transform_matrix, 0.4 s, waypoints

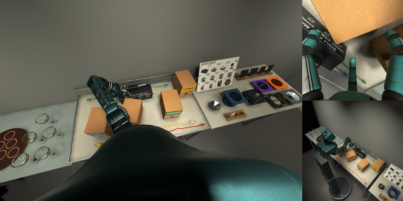R 548 137 1029, -7 -8 -99, -31 95 -5, 115, tips 0 -85 152, 73 42 152, -24 14 152. Base. Camera 95 -14 1706, 50 -10 -86, -20 -98 0
matrix: -0.948 -0.310 -0.068 0.548 -0.304 0.949 -0.079 0.137 0.089 -0.054 -0.995 1.029; gripper: 0.115; thumb: 0.000 -0.085 0.152; index: 0.073 0.042 0.152; middle: -0.024 0.014 0.152
base: 0.000 0.000 0.000

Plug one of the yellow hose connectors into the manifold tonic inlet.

matrix: -0.948 -0.309 -0.070 0.548 -0.304 0.950 -0.079 0.137 0.091 -0.054 -0.994 0.998; thumb: 0.000 -0.086 0.152; index: 0.072 0.042 0.153
